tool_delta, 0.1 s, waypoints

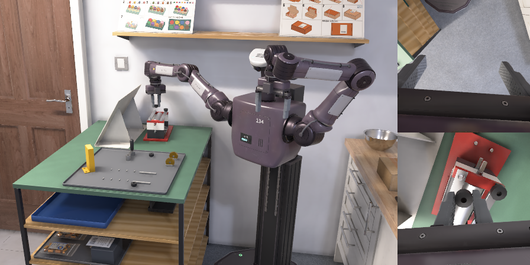R -244 611 2263, 0 100 0, 92 0 39, 25. L 274 395 1393, 0 100 0, 72 0 -70, 110. Base. Camera 779, 1 33 95, 100 -2 0

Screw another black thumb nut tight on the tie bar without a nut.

R507503503500500500477 L500501500500500500500 B500500500
